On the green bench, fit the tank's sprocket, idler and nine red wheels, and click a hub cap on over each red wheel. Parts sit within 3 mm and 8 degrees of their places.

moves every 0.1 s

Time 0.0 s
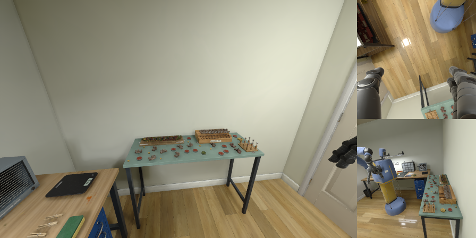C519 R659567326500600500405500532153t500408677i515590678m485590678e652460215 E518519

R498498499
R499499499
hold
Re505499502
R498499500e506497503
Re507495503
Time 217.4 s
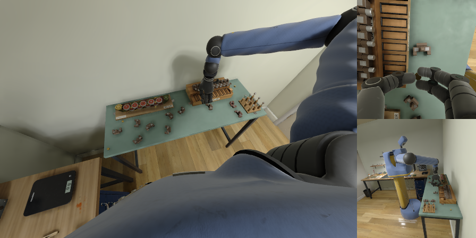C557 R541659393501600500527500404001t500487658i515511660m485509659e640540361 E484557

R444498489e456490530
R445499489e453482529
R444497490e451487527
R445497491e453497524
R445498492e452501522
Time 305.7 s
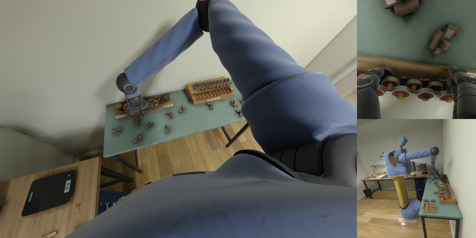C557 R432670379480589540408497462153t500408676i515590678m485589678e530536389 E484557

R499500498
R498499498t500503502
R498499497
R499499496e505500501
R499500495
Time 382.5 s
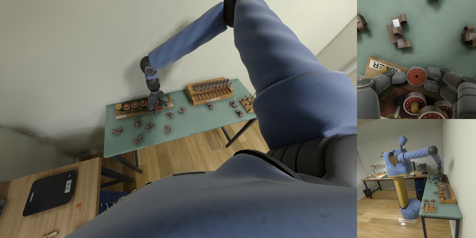C557 R463678387500600500415500447039t500468658i515529660m485528659e554533391 E484557

Rt500506498i500494498m500496499
hold
Rt500506498m500495499
R500498498
R500495498
R500492497
R500490496t500504499i500496499m500497499e499492499
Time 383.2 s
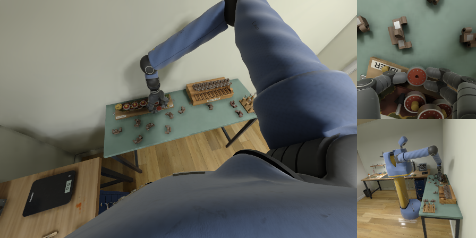C557 R464676386500600500415500447037t500469658i515529660m485527660e555532391 E484557

R501487495500497500500e501490499
R501484495500494500500
R501482496500491500500
R500481498500487500500
R500480500500482499500
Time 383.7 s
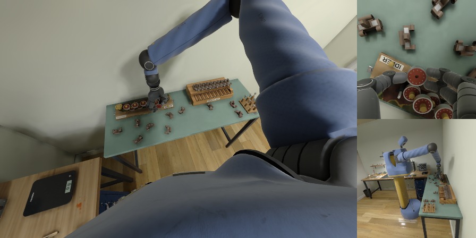C557 R464668385500600500426500433037t500469659i515529660m485527660e556525390 E484557

R500480501500478499500t500505498e497480496
R499481504500474500500i500495499e499481496
R499483506500472500500t500506498m500496499e499482496
R499487510500470500500e496483496
R499490513500469499500t500507497i500494498m500495498
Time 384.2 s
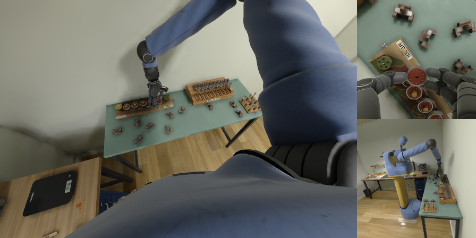C557 R464660388500600500463500407037t500469659i515529660m485527660e555514387 E484557

R498494514500469499500
R498496515500470500500
R498500515500472500500
R498502513500476500500e498506502
R500505510500482500500e504515504
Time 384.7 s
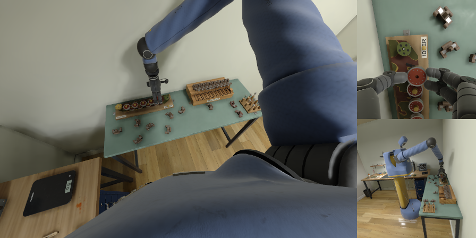C557 R464660397500600500519499402036t500469658i515528660m485527660e553511387 E484557

R501506508501487500500e505515504
R500504504501493500500e501508502
hold
Rt500506498m500496499
R499498499t500505499i500495499
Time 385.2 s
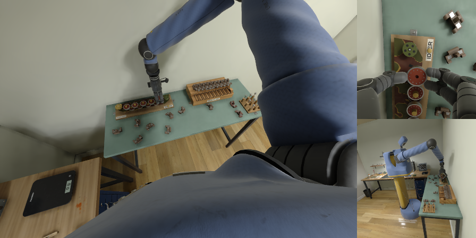C557 R464661399500600500527500404037t500469659i515528660m485527660e553514387 E484557

R500498499500500500500
R500499499t500505498
Rm500497499
hold
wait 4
R499500498
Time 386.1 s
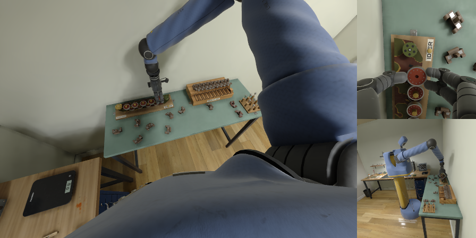C557 R464661399500600500527500404037t500469659i515528660m485527660e554514387 E484557

R498503498
R498505498
R499505498
R500506499
R500507499
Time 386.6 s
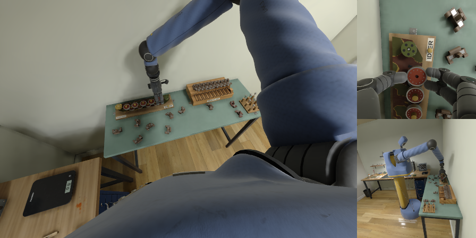C557 R464664399500600500527500404037t500469659i515528660m485527660e553516388 E484557

R499507499
R499505499
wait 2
Rt500504499i500496499
Rt500501500i500499500m500499500
R499499499t500499500i500501500m500501500
R499498499t500498500i500502500m500502500
